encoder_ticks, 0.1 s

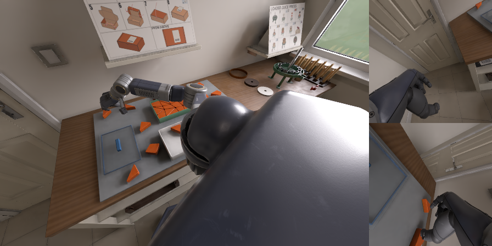R joints 55 74 -80 74 67 -48 -34, 656 -327 99, 35 -33 -88, 72 70 3, 38, tips 15 10 124, 15 83 125, 7 44 74, -10 40 66, -22 39 60. L joints 100 72 -69 117 81 -79 1, 382 379 171, 0 0 -100, -98 17 0, 28, tips 15 -17 124, 15 -76 125, 6 -43 74, -10 -40 66, -21 -39 59. Torso joints 571. Base. Head -61 50. Camera 70 -68 578, 31 -57 -77, -88 -48 0
2672,2887,1136,2895,2808,1505,1657,38,15,10,124,15,83,125,7,44,74,-10,40,66,-22,39,60,3186,2868,1266,3375,2973,1146,2062,28,15,-17,124,15,-76,125,6,-43,74,-10,-40,66,-21,-39,59,571,0,0,2048,1349,2616

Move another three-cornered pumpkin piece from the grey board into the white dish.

2589,2871,1144,2825,2657,1571,1797,38,15,10,124,15,84,125,7,43,73,-10,40,66,-21,39,60,3186,2868,1267,3375,2974,1145,2062,28,15,-17,124,15,-76,125,6,-44,74,-10,-40,66,-21,-39,59,571,0,0,2048,1350,2616
